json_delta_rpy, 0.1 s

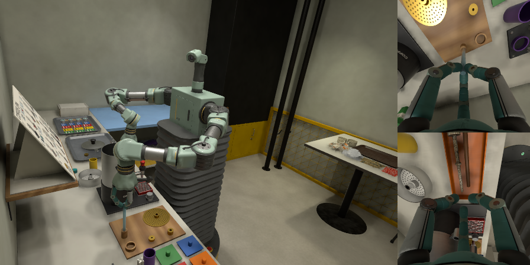R 353 -183 883, 12 -2 -99, -76 65 -10, 21, tips 0 -19 146, 16 9 146, -16 9 146. L 566 276 933, 1 0 -100, -1 100 0, 7, tips 0 10 146, 10 -6 146, -11 -6 146. Base. Camera 909 1035 1573, -63 -69 -35, -77 63 12

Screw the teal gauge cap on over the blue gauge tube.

{"right": {"position": {"x": 14.7, "y": -9.4, "z": 10.3}, "rotation": {"roll": 0.4, "pitch": 0.4, "yaw": -4.0}}, "left": {"position": {"x": -0.1, "y": 0.4, "z": 22.4}, "grip": 0.00}}
